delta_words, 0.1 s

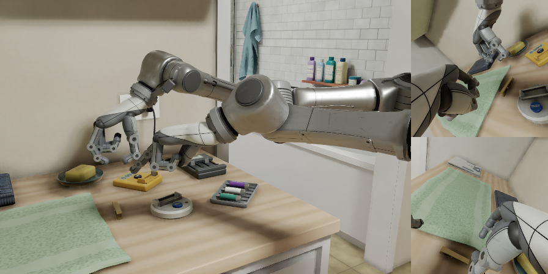R -194 263 785, 1 98 -20, -95 -6 -30, 14, tips 16 30 123, 17 73 124, 7 47 80, -11 44 71. L -78 263 668, -35 94 0, 91 34 -25, 0, tips 28 -88 98, 24 -117 133, 5 -43 70, -10 -41 63. Camera 1223, 0 25 97, 100 0 0

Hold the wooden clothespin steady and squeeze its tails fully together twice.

done
